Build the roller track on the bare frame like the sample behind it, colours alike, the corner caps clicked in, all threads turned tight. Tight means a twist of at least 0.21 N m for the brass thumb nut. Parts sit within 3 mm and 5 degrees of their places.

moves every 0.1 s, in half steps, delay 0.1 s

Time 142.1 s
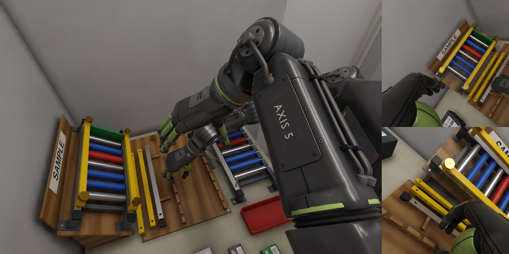C544 R477670355490600501405491470030t515524624i524569625m507569625r490540566l479539560e558645415 L500580320500600501599500487096t515512623i521394624m504394625r487393622l472396602e537557245

R405510516495500505500
R407520514
R412532509497498505500
R426544499497498503500
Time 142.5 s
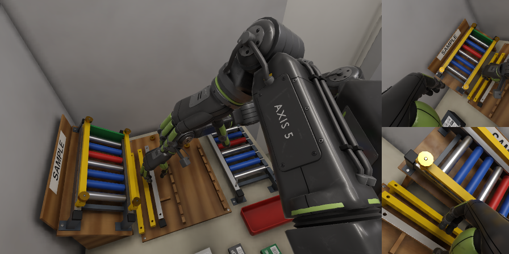C544 R456673358489599498405489470030t515524624i524569625m507569625r490540566l479539560e550640407 L500580320500600501599500487096t515512623i521394624m504394625r487393622l472396602e537557245

R445550495497500503500
R472532494
hold
Rm500501500
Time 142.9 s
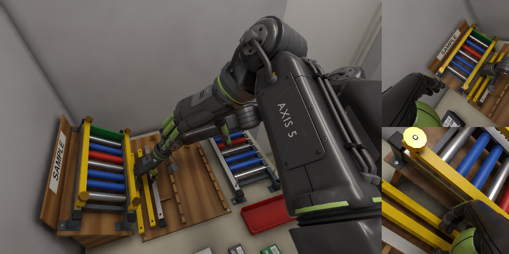C544 R447682358486599495406485470030t515524624i524569625m507569625r490540566l479539560e546637398 L501579321500600501599500487096t515512623i521394624m504394625r487393622l472396602e537557245

hold
R495496495t500501500
R494500493504498491500t500507499i500497500m500497500r500500499l500500499
R496504491505498486500t501514496i499493498m499493498r500500497l500500498
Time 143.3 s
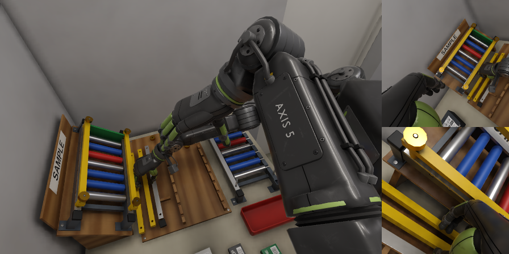C544 R446683358485599495406484470030t515525624i524569625m507570625r490540566l479539560e546637398 L501580321500600501599500487096t515512623i521394624m504394625r487393622l472396602e537557245

R498512490505498488500t502521493i499489497m499489496l501500497
R501518494t502517495i499491498m499491497r500500497
R505514497t501508498i499496499m500495499r500500497l501501497
Rt498482506i501507503m501507504r500500502l500500502
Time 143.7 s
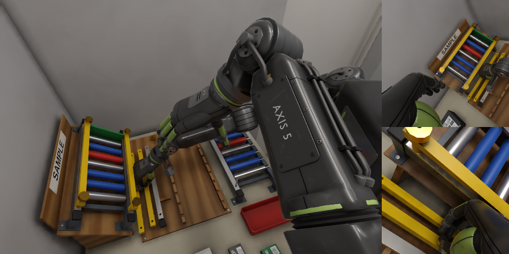C544 R445686357490599497406489469000t517546618i523559623m506559622r491540563l479539557e544634393 L500580320500600501599500487096t515512623i521394624m504394625r487393622l472396602e537557245

Rt498475507r499501504
Rt498472507m500506502l500500503
R507510503t498472506i500502500m500502500r500500502
Rt498470506m500501500
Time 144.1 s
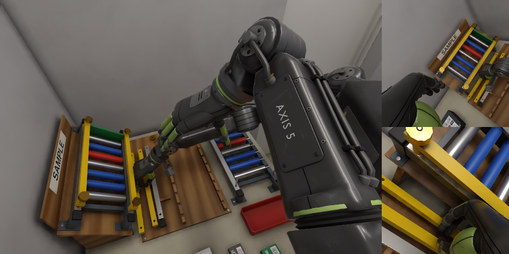C544 R445685357490599496406490469010t516541620i524566626m506566625r490540566l479539559e543634393 L501579320500600501599500487096t515512623i521394624m504394625r487393622l472396602e537557245

Rt498473506i500498500m500499500
R507510503502500500500t498489505i500495500m500495500
R507506503500500502500t499492504i500495500
R507502503501500504500t499494503i500494500m500495500
R507500503499500506500t499492502i500499500m500499500
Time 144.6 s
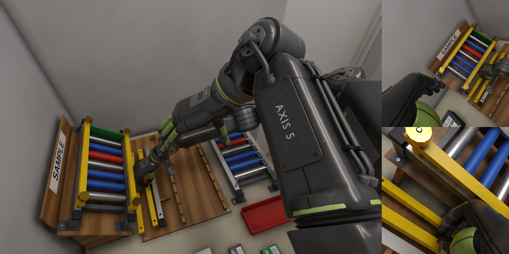C544 R445685357489599496406488469007t516541622i524563626m506563625r490540566l479539559e544635394 L501580320500600501599500487096t515512623i521394624m504394625r487393622l472396602e537557245

R509496502500498508500t499499500i500496499m500497499r500500499
R509494502499498506500t500509497i499493497m500493497r500500497l500500498
R508490500499500506500t502519493i498489496m499490496l500500497e506504515
R506488499498500509500r500500497
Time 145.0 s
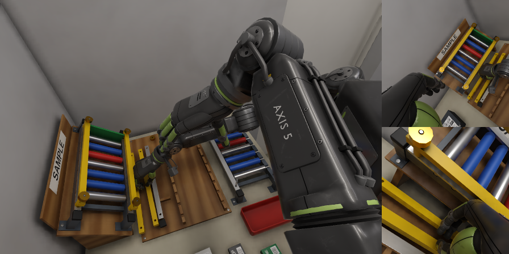C544 R445684357484599495407483469002t516540622i523557624m506558624r490540565l479539559e546638397 L500580320500600501599500487096t515512623i521394624m504394625r487393622l472396602e537557245

R504490501m500495498r500500497l501500497
Rt499491503i501504501m501504502r500500502l500500503
Rt499489504i501503502m501505503r500500502l500500502
Rm500505503
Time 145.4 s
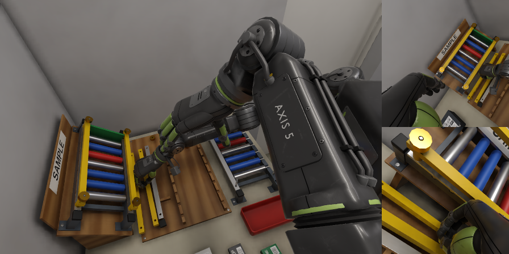C544 R446683357480598494407479469000t516546621i523555624m506554623r491540562l479539556e547639399 L500580320500600501599500487096t515512623i521394624m504394625r487393622l472396602e537557245

Rm500503502r500500502l500500502
Rm500502501
Rl500500501
R502498501
Rm500499500
hold
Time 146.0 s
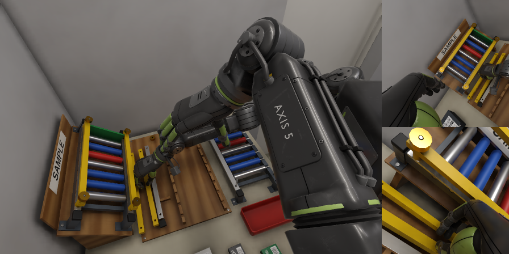C544 R446683357480598494407479469007t515536624i524558626m506559626r491540566l479539560e547639399 L500580320500600501599500487096t515512623i521394624m504394625r487393622l472396602e537557245

Rm500499499
Rm500499499
R504498501t500493500i500507500m500506500
R507498503501500498500t500491500i500509500m500509500
R509500504503498495500
R507500503501498496500
R507500504501500496500
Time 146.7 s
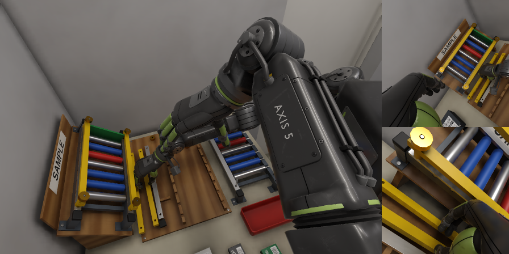C544 R446683357482598495407481468022t515528624i524566626m506566625r491540566l479539560e547638399 L500580320500600501599500487096t515512623i521394624m504394625r487393622l472396602e537557245

R507498503501500496500
R507500503501498496500
R504508501502498491500
R500514500503500487500
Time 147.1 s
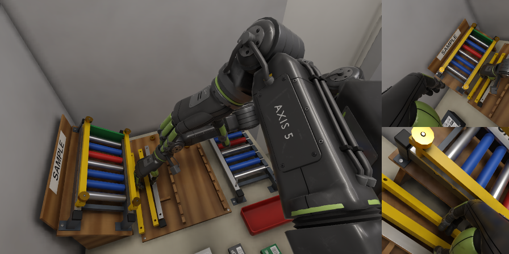C544 R447684358485599495407485467024t515527624i524567626m506567625r491540566l479539560e547638399 L500580320500600501599500487096t515512623i521394624m504394625r487393622l472396602e537557245

R500514498505500486500
R502512500504500491500
R502504500503500495500
hold
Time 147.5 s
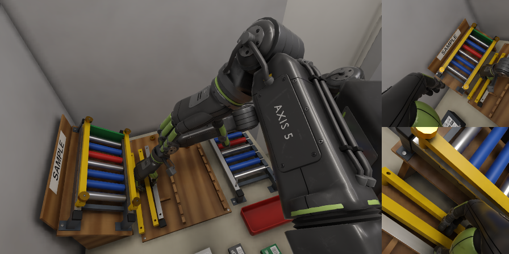C544 R447687358494600498406494467024t515527624i524567626m506567625r491540566l479539560e544634394 L500580320500600501599500487096t515512623i521394624m504394625r487393622l472396602e537557245

hold
Rt500499500
hold
R504500501500500498500
R504502501
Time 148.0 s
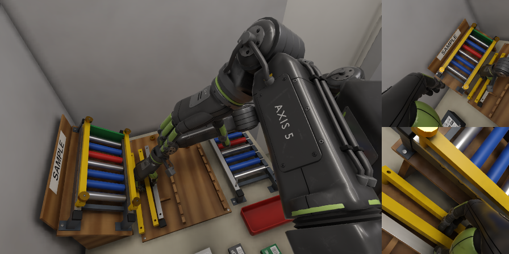C544 R447687358495600499406495467025t515527624i524567626m506567625r491540566l479539560e543633393 L500580320500600501599500487096t515512623i521394624m504394625r487393622l472396602e537557245

R502500501501500498500
hold
hold
R504500501
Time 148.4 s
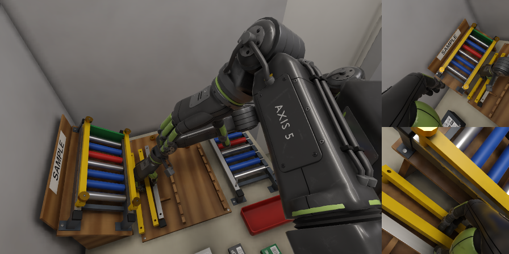C544 R447687358497600500406497467025t515527624i524567626m506567625r491540566l479539560e542632392 L500580320500600501599500487096t515512623i521394624m504394625r487393622l472396602e537557245

Rt500499501
Rt500506501i500494500m500493500
Rt500510500m500490500
Rt500506500i500493500m500495500
Rt500503499i500498499
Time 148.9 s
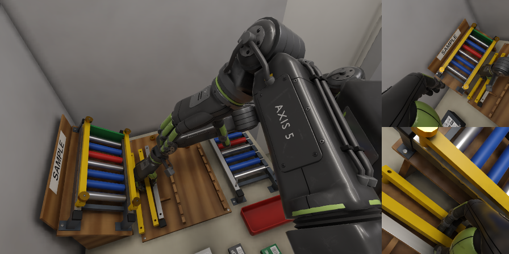C544 R448687358497600500406497467017t515531625i524563626m506562626r491540566l479539560e543632392 L501580320500600501599500487096t515512623i521394624m504394625r487393622l472396602e537557245

Rt501509497i499496498m500497498r500501499l500500499
Rt502516495i499494498m499493497r500500497l501500497
Rt502519493i499492497m499492496
R502496501499502502500t502518494r500500497
